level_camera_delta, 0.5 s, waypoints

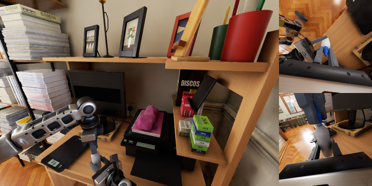R -202 470 352, -77 14 63, 63 -1 78, 34. L -198 388 349, -1 100 0, -24 0 97, 18. Camera 1315, 0 34 94, 100 0 0

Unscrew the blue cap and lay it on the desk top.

R501500500499499501493 L500472500500500500493
